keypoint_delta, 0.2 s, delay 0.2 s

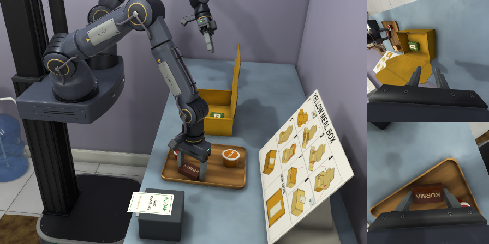R 39 774 948, 0 100 0, -80 -1 60, 74. L 126 574 1516, 22 77 -60, 28 53 80, 35. Base. Camera 1593, 1 53 85, 100 -2 0

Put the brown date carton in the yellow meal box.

R504423529494500500507500502 L500500500500500499500500500 B500500500
